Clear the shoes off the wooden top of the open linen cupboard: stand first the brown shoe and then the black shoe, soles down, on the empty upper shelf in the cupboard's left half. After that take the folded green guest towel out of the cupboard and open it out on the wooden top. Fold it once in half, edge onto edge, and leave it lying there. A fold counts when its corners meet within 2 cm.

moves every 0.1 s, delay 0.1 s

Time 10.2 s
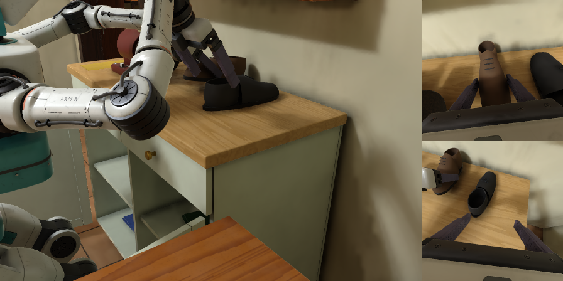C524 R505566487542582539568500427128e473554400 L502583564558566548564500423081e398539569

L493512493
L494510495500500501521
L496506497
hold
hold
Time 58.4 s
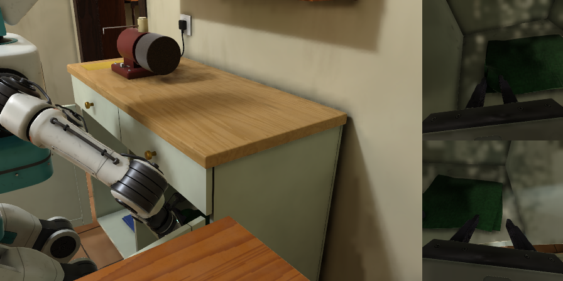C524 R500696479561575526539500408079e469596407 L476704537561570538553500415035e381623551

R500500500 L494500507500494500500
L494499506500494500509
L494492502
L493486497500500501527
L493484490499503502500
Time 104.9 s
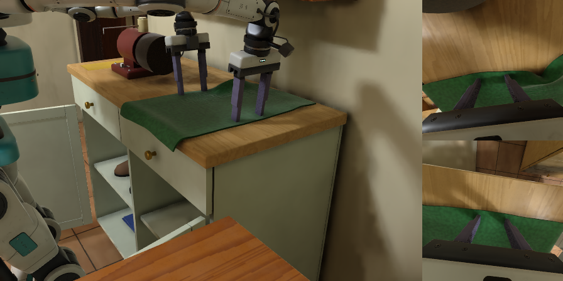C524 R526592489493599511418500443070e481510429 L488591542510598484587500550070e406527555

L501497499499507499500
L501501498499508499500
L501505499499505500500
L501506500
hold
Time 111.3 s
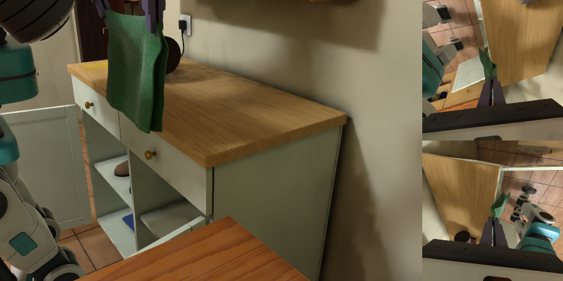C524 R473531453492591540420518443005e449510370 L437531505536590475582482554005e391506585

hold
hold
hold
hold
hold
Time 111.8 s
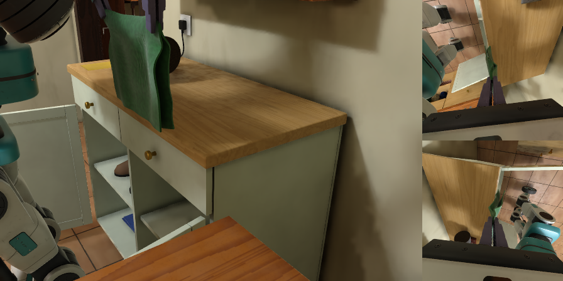C524 R473531453492591540420518443005e449510370 L437531505536590475582482554005e391506585

hold
hold
hold
hold
hold
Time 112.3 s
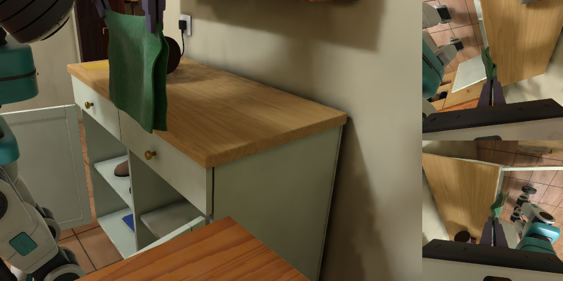C524 R473531453492591540420518443005e449510370 L437531505536590475582482554005e391506585

hold
hold
hold
hold
hold
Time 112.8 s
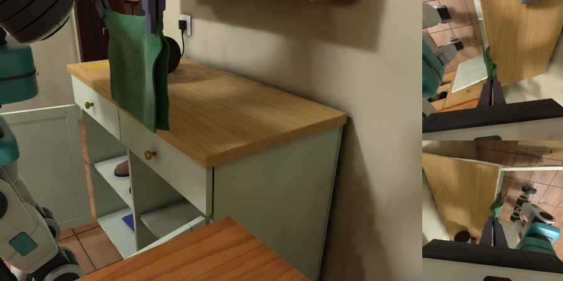C524 R473531453492591540420518443005e449510370 L437531505536590475582482554005e391506585

hold
hold
hold
hold
hold
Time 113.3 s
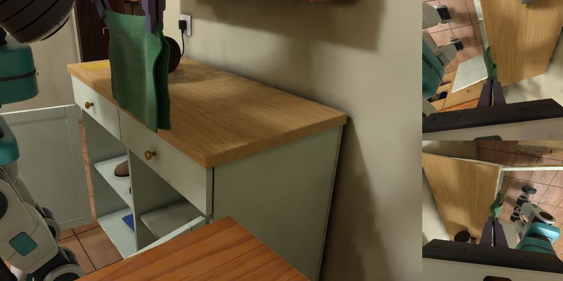C524 R473531453492591540420518443005e449510370 L437531505536590475582482554005e391506585

hold
hold
hold
hold
hold
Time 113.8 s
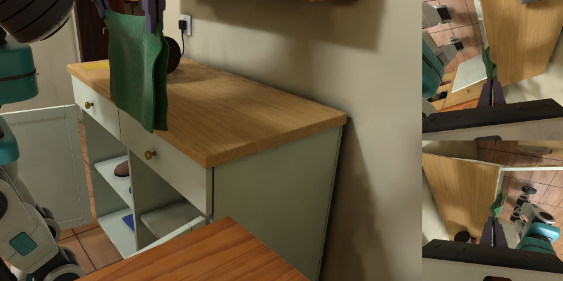C524 R473531453492591540420518443005e449510370 L437531505536590475582482554005e391506585

hold
hold
hold
hold
R493507495499500501500 L494508495500500501500
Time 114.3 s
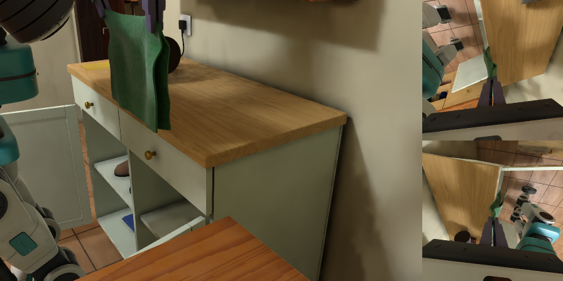C524 R473531453492591540420518443005e449510370 L437531505536590475582482554005e391506585

R487517491 L488517490500501502500
R487526491499499502500 L487526490500501502500
R491533493499499503500 L491533494499500502500
R497537498 L497537499499500503500
R503538502499500502500e492508496 L502538503500499503500
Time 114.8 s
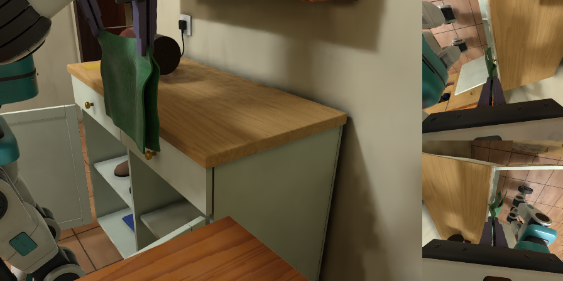C524 R468546449489592538420514442005e441516366 L432546502532591474583486554005e391515585

R511535506e502502502 L510535507501499502500
R518531511499501500500 L517531512502499501500
R523525516499501499500 L523525516502498501500
R526520518499501498500 L527521519502498501500
R529517519498501497500 L529517520502498501500
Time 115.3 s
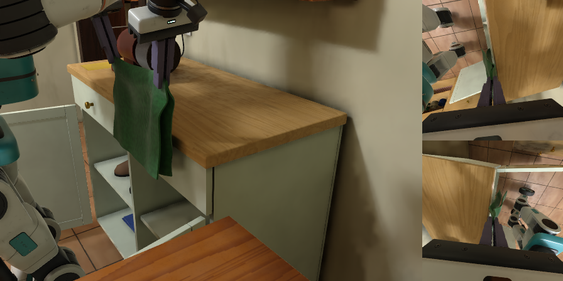C524 R478562456488593536419512442005e447513369 L442562509530593478582487555005e388523587

R531515520498501497500 L529515521502498501500
R531514521498501497500 L530514521503499501500
R530514521498501497500 L530514520503499501500
R530514520498501497500 L530513520503499501500
R530513520498501497500 L530514521503499501500
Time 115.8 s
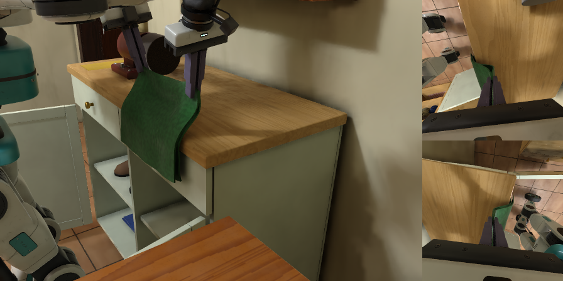C524 R495570467492595532419513443005e461506382 L458570520527595483582487556005e390525585

R530513520498501497500 L530514521503499501500
R530514521498501497500e520492529 L530514520503499500500
R531514520499501497500e518492529 L530513521504499500500
R531513520499501497500 L530513521503499500500
R530515520498501497500 L530514521503499500500
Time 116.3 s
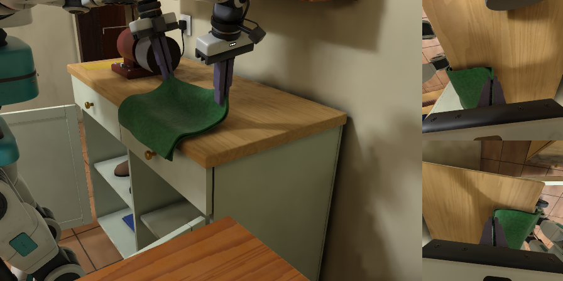C524 R512578479497596528419514443005e472502399 L475578532525596488582486556005e395525579

R530514521498501496500 L530515521503499500500
R530514520499501496500 L530513520503499500500
R529513519 L529512519503499499500
R525511517499501497500 L525511517503499498500
R520509513 L520510514
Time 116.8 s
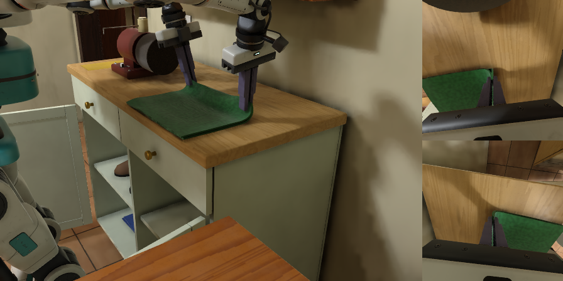C524 R527586490501597526419516444005e479505416 L490586543524597493581484556005e401524568

R511505507500500497500 L512506508501499499500
R504502502
hold
L500501501501500500500
Re500496503
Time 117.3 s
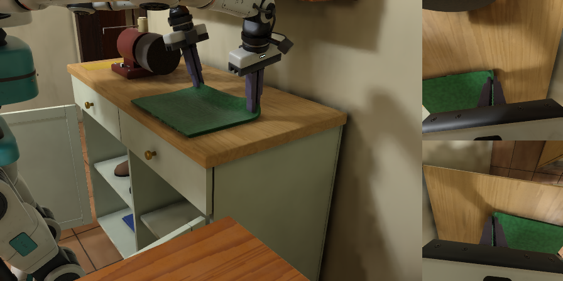C524 R530587492504597526419518444005e479506419 L493587545525597494581482556005e403524566

R500501500
hold
hold
hold
R501501500
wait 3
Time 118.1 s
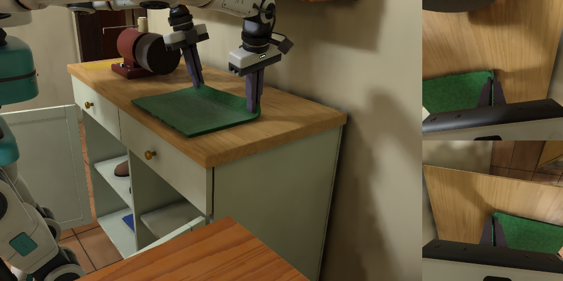C524 R530587492504597526419518444005e479506419 L493587545525597494581482556005e403524565

R503500501500500500512 L502500501501500499511
R504500503500500499528 L504499503501500498528
R505499504501500498500 L505499504501499498500
R506498504502500497533 L505499504502499498533
R508498504503500496500 L507499504503500496500
R509498506503500495500 L509499505503500495535
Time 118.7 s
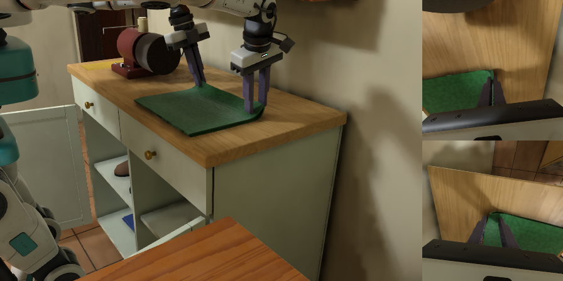C524 R533586493507596528420522444038e479506420 L495586546528596497580478556005e403524566

R509499507504500494500 L510500507504500495500e499498502
R510499507504500494500 L511501507505500494500e498498503
R510501506504500494500 L510501507505500493500
R510502507505500493503 L509502507504500493500
R509503506505500493500 L509503506504500494500
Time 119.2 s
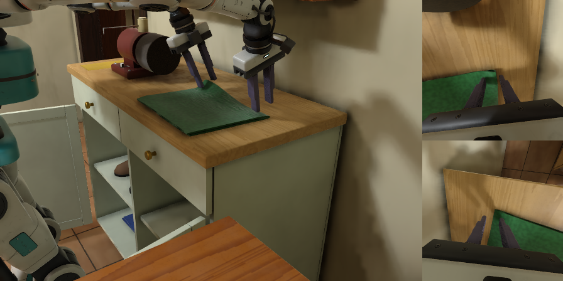C524 R538586497517592534423534446038e479507417 L501586550539592504577465553040e402524568

R508503505504500494500 L508503504504500494500
R505502503 L505501502
R501500502501500499500
L501500501
hold
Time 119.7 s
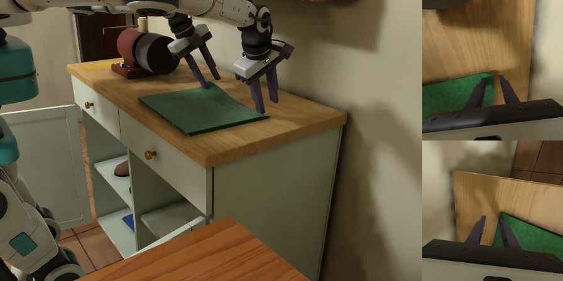C524 R541587499524589539426543448041e479508416 L503587552545589508574458552040e401525568

hold
hold
hold
hold
R500499500
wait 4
R499490499e499492498 L498492500501500499496
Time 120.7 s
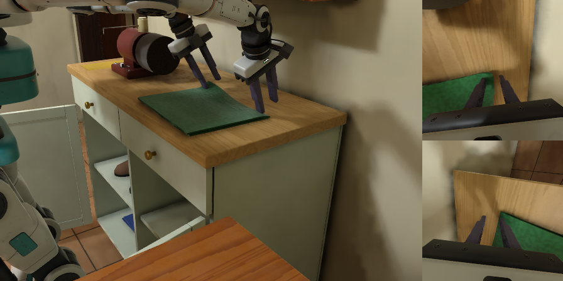C524 R541587499524589539426543448041e479508416 L503587552545589508574458552040e401525568

R497480498500500501515 L497484500501500498489
R487474491498500503500 L500483502501500498500
R475474484497500506529 L505487503502500498485
R466478477496499508500 L508495505502500498500
R460483473496499509520e489489474 L508503505
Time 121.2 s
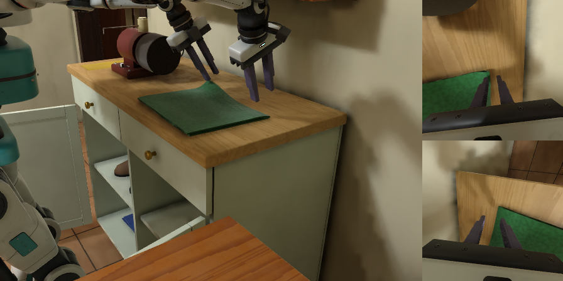C524 R533575494518591537424537447065e476502408 L504580553548587511573454551025e401522570

R458487472496499509500 L506508504500500499500
R457489472496499509503 L504508502
R459492473497500508500 L503509502
R464494476498500507500 L503510502
R473495482498499505500 L503510502
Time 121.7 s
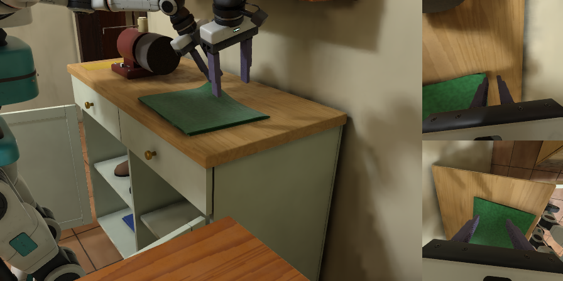C524 R511569479505595531420522445078e468501392 L507585555549587511572453550025e402525568

R482497488498499503500 L502509502
R491499494499500502500 L501505501
R498500499500500501503
hold
R500500500
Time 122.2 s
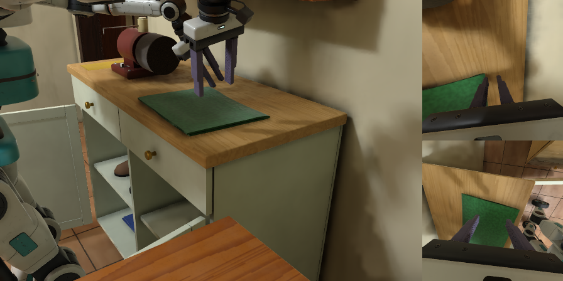C524 R504568474501596530419518444078e466502389 L508588556549587511572453551025e402526567

hold
hold
hold
L499490499
L495481497499500501512
L482481489497500504500e495487513
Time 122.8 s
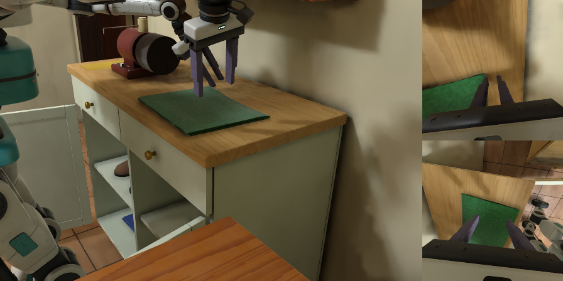C524 R504568474501596529419518444081e466502389 L507585555549587511572453551025e402524568

L467486480495501507522e492491518
L459490477494501508500e487498521
L456493475493500509506e488500518
L454497475492500509500e488502517
L454500474492501509503e488504515
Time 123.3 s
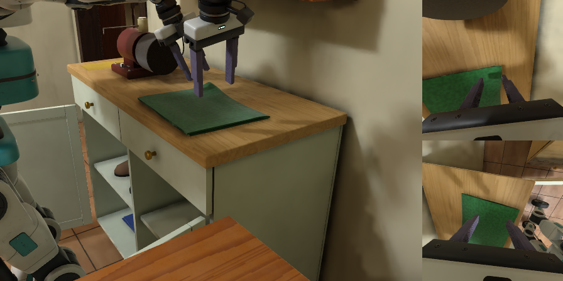C524 R504568474501596529419518444081e466502389 L488578544538593501578468554053e395522579

L453504475492501510500e488507513
L454505475492500510503e489508511
L458505477492500509500e491507509
R500500500 L463504480493500508500e491507508
L472503485495500506500e493508505
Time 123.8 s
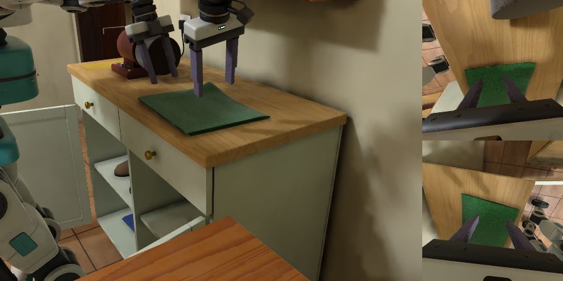C524 R504568474501596529419518444081e466502389 L464579531523596487581488557059e389526585

L482502490497500504500e497504502
L491502494e498503501
L497501498e500501500
hold
hold
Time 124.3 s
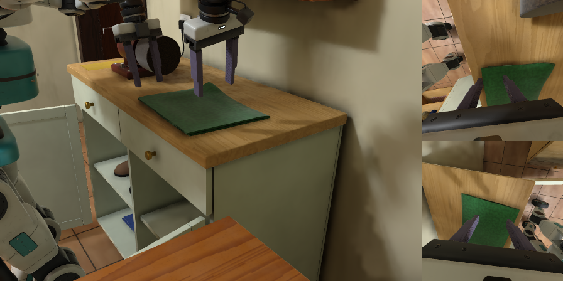C524 R504568474501596529419518444081e466502389 L457580527519597484582494557059e388527586

L490504496502502503485
L479509491504504506465
L473511488506504507500
L472512488506504507467
L477515491505504506500
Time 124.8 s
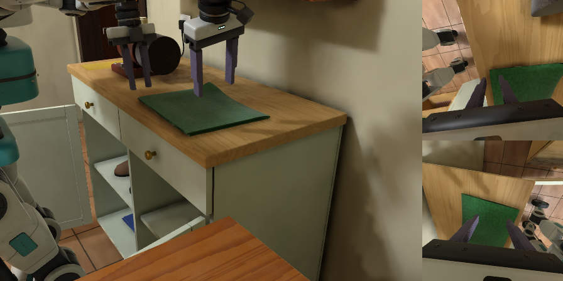C524 R504568474501596529419518444081e466502389 L448584523510599490585497553016e390528583

L484517493504503505500
L492516496
L499514500
L503510502
L506504503
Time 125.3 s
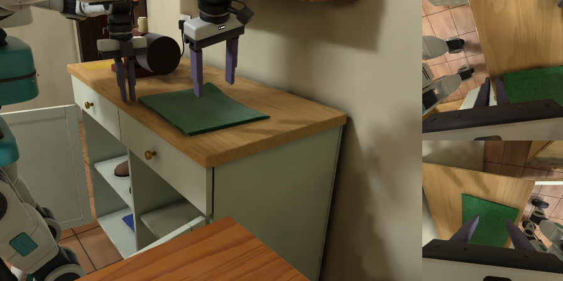C524 R504568474501596529419518444081e466502389 L442592521504600494587500550014e391531581

L507501504
L507500504
L507499504
L507499503
L506500503
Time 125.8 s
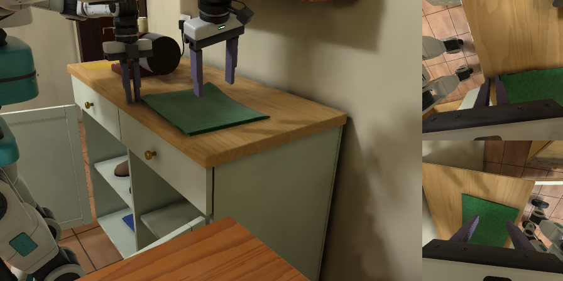C524 R504568474501596529419518444081e466502389 L446593523504600494587500550014e392531581

L507500504
L507500504
L506500504
L504500502
hold
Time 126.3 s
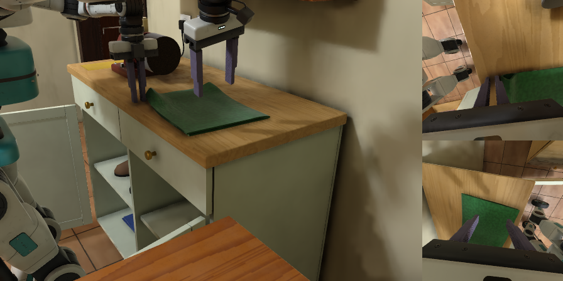C524 R504568474501596529419518444081e466502389 L449593525504600494587500550014e392530580

hold
hold
R498503514501500503488
R497507529503501505471e513494521
R496510542504501506500e517494530
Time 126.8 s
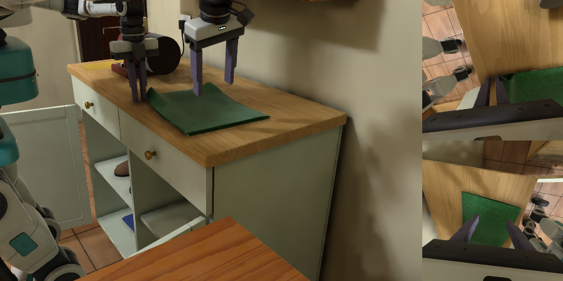C524 R503569480497595531418516444081e469501394 L450593525504600494587499550014e392530580

R495512549505501507460e518497535
R494512552506501508467e517501537
R494512552506501508477
R492511551506501508500
R490511548506501507494
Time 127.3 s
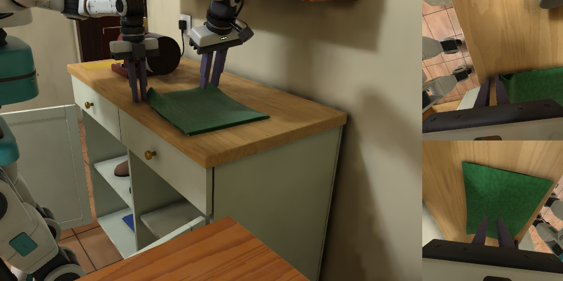C524 R500576508483590540416508447024e478502415 L450593525504600494587499550014e392530580

R488511545506501506500e507510530
R487510542506501506500e505509528
R485509539505501506500
R484509537505502505496
R484509536505502505500
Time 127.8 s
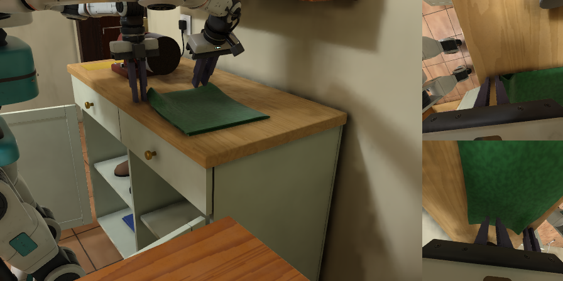C524 R492581531474583549414503449014e481509431 L450593525504600494587500550014e392530580

R485510533505501505500
R490512523e500509518
R495515511502501501500
R498514504501500501500
R500512501
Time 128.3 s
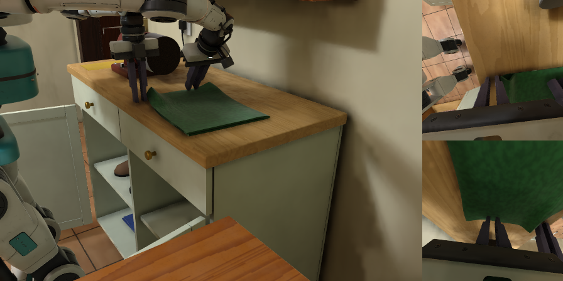C524 R487588542469579553413500450014e480515439 L450593524504600494587500550014e392530580

R502507502
R504503502
R506503502
R507503503
R507503503
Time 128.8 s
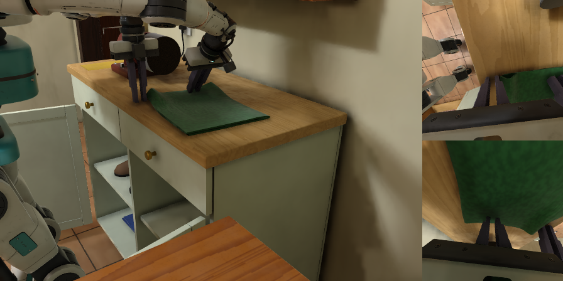C524 R488589543469579553414500450014e480516441 L450593524504600494587499550014e392530580

R506503502
R504503501
hold
hold
hold
R501494498
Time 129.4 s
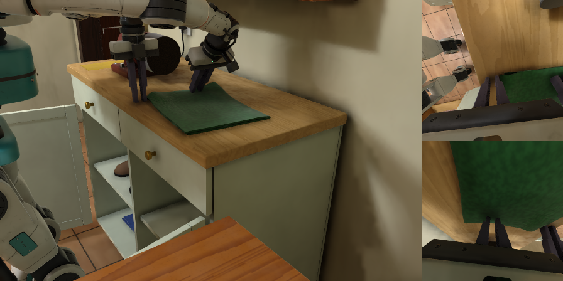C524 R490589544469579553414500450014e480517443 L450593524504600494587499550014e392530580

R500487496500501499500
R492486492503500498500
R481490490505499497500e501489471
R476493489506500497500
R474496488506500497500
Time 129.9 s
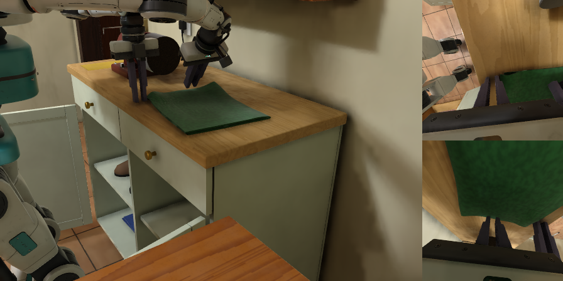C524 R483584540472576558413507450014e481512431 L450593525504600494587500550014e392530580

R473497488506499496500
R473496488507499496500
R473497488507499497500e497496475
R474498489506499497500e496496480
R476500491505499498500e496496483
